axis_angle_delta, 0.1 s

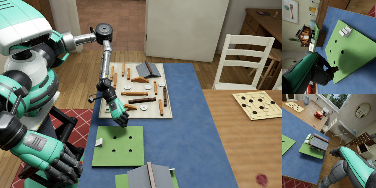R 378 -460 401, 0 0 -100, 100 0 0, 96, tips 15 -12 123, 21 106 124, 4 106 125, -13 107 122, -28 104 102. L 462 10 74, 53 14 -84, -26 97 -1, 5, tips 16 -33 124, 16 -61 125, 6 -45 63, -10 -42 56, -22 -41 51. Base. Camera 621 -741 915, -8 76 -64, 99 13 3

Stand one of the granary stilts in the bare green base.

right position: 0.0 -0.1 0.0; rotation: 0.98 -0.20 -0.03 0.1
left position: 1.7 -2.2 -0.1; rotation: 0.26 -0.93 0.27 14.7; gripper: 0.0; thumb: 0.1 -1.3 -0.4; index: 0.2 1.2 -0.4; middle: 0.0 0.0 0.0; ring: 0.0 0.0 0.0; little: 0.0 0.0 0.0
base: 0.0 0.0 0.0
